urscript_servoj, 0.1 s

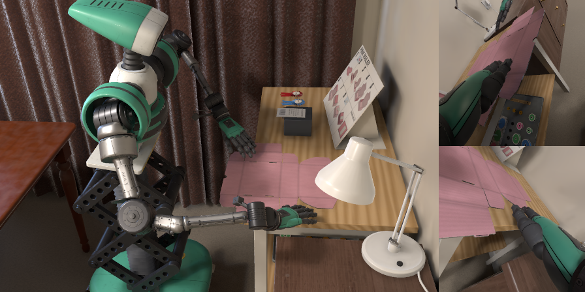R joints 25 41 -14 86 80 -60 -50, 553 -265 788, 13 18 -98, 64 74 22, 30, tips 55 104 74, 27 143 96, 4 153 102, -18 145 97, -39 120 89. L joints 8 87 -42 138 33 -20 23, 340 173 794, 16 -10 -98, -63 76 -18, 29, tips 55 -104 74, 27 -143 97, 4 -153 102, -18 -145 97, -39 -121 88. Torso joints 235. Base. Camera 560 -1391 1798, -15 84 -52, 99 14 -5
servoj([0.4444, 0.7217, -0.2398, 1.4942, 1.3976, -1.0514, -0.8678]) # right
rq_move(176) # right
set_thumb([0.055, 0.104, 0.074]) # right
set_index([0.027, 0.143, 0.096]) # right
set_middle([0.004, 0.153, 0.102]) # right
set_ring([-0.018, 0.145, 0.097]) # right
set_little([-0.039, 0.120, 0.089]) # right
servoj([0.1396, 1.5141, -0.7272, 2.4001, 0.5751, -0.3567, 0.3975]) # left
rq_move(178) # left
set_thumb([0.055, -0.104, 0.074]) # left
set_index([0.027, -0.143, 0.097]) # left
set_middle([0.004, -0.153, 0.102]) # left
set_ring([-0.018, -0.145, 0.097]) # left
set_little([-0.039, -0.121, 0.088]) # left
set_torso([0.235])
set_base([0.000, 0.000, 0.0000])

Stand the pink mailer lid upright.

servoj([0.5718, 0.6486, -0.2404, 1.2370, 1.5344, -1.1342, -1.2182]) # right
set_thumb([0.056, 0.104, 0.074]) # right
set_index([0.027, 0.144, 0.097]) # right
set_little([-0.040, 0.120, 0.089]) # right
servoj([0.0888, 1.4427, -0.7835, 2.3908, 0.4529, -0.2619, 0.3030]) # left
rq_move(179) # left
set_index([0.027, -0.144, 0.097]) # left
set_middle([0.005, -0.153, 0.102]) # left
set_little([-0.039, -0.123, 0.085]) # left
set_base([0.000, 0.000, 0.0001])
